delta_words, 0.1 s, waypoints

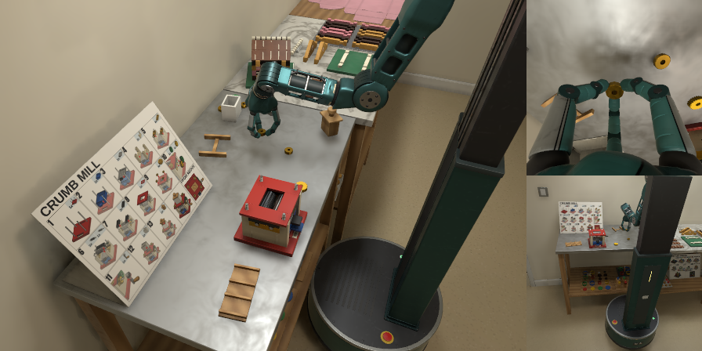R -8 772 1017, 0 100 0, 37 1 -93, 21, tips 0 -19 152, 17 10 152, -16 9 152. Base. Camera 1700, 0 69 72, 100 0 0

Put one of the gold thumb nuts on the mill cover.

R up 30 near 40 ccw 15 close 14t500508496i489493495m510493495 B500500500
